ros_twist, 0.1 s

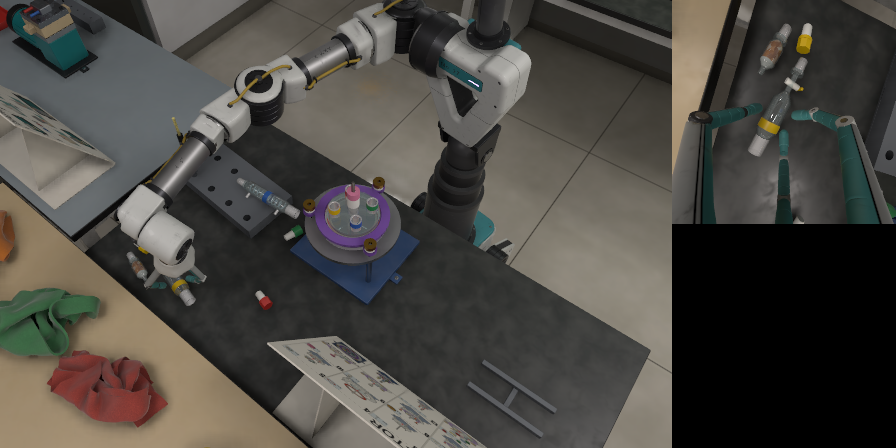R 777 -216 39, -2 -35 -94, -100 7 0, 44, tips 0 -44 200, 18 10 200, -18 10 199. Base. Camera 902 499 1130, -37 -43 -82, -74 68 -2

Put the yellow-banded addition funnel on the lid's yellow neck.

twist: {linear: {x: 0.001, y: -0.006, z: -0.033}, angular: {x: 0.00, y: 0.00, z: 0.00}}
gripper: {position: 0.043}
thumb: {thumb_x: 0.000, thumb_y: 0.000, thumb_z: 0.000}
index: {index_x: 0.000, index_y: 0.000, index_z: 0.000}
middle: {middle_x: 0.000, middle_y: 0.000, middle_z: 0.000}
cmd_vel: {linear: {x: 0.000, y: 0.000}, angular: {z: 0.00}}
